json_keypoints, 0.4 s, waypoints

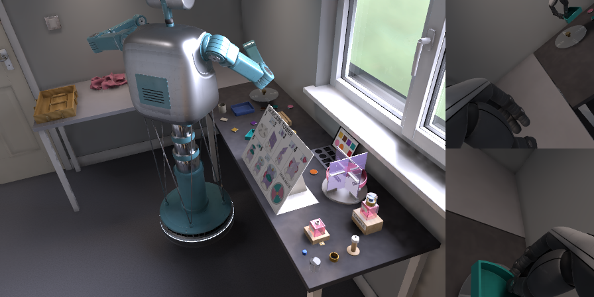R 561 -166 924, 0 -2 -100, 98 21 0, 0, tips 16 41 124, 21 54 125, 4 53 125. L 420 370 1064, 0 0 -100, -82 57 0, 16, tips 15 -31 124, 21 -62 126, 4 -63 125. Base. Camera -1277 -1030 1844, 69 43 -58, 47 -88 -8
{"right": {"points": [560.5, -163.7, 1043.5, 550.8, -168.0, 923.6, 570.4, -163.8, 923.5], "thumb": [15.5, 41.1, 124.3], "index": [20.7, 54.0, 124.9], "middle": [4.1, 52.6, 125.2]}, "left": {"points": [420.1, 369.4, 1183.7, 405.3, 380.2, 1063.7, 435.2, 359.4, 1063.6], "thumb": [15.4, -31.0, 124.1], "index": [21.1, -62.1, 125.6], "middle": [3.5, -62.7, 124.8]}, "base": [0.0, 0.0, 0.000]}

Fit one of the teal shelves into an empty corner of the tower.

{"right": {"points": [573.1, -257.4, 1120.5, 565.6, -266.4, 1000.7, 582.0, -254.9, 1000.4], "thumb": [16.6, 53.4, 120.0], "index": [20.2, 46.1, 121.9], "middle": [4.4, 48.7, 123.3]}, "left": {"points": [420.3, 369.5, 1183.5, 405.5, 380.4, 1063.5, 435.4, 359.5, 1063.4], "thumb": [15.4, -30.9, 124.0], "index": [21.1, -62.7, 125.4], "middle": [3.6, -63.0, 125.0]}, "base": [-0.3, -1.4, -0.001]}
